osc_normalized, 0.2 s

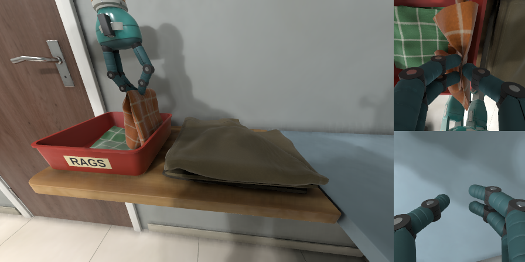R 519 -314 159, -1 -1 -100, 100 1 -1, 23, tips 0 -21 145, 12 19 147, -12 19 147. L 396 339 126, 6 -11 -99, 43 -89 13, 0, tips 0 12 145, 12 -6 147, -12 -4 145. Base. Head 30 25. Camera 182 46 169, 78 45 -42, 50 -87 0

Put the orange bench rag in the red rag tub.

[0.000, 0.000, 0.000, 0.000, 0.000, 0.000, 0.64, 0.000, 0.000, 0.000, 0.000, 0.000, 0.000, 0.000, 0.000, 0.000, -0.005, 0.010, -0.074, -0.093, -0.037, -0.001, 1.00, 0.000, 0.000, 0.000, 0.000, 0.000, 0.000, 0.000, 0.000, 0.000, 0.000, 0.000, 0.000, 0.000, 0.000]
